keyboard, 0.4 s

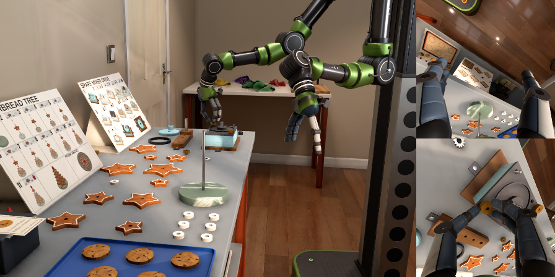R 21 361 1740, 21 95 -23, 65 -31 -70, 21, tips 0 -20 146, 12 18 147, -12 18 147. L 287 319 1207, 0 100 0, 35 0 -94, 126, tips 0 75 145, 12 -74 147, -12 -74 147. Base. Camera 1302, 0 25 97, 100 -1 0

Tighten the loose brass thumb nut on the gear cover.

R> a2 s4 q36 x1
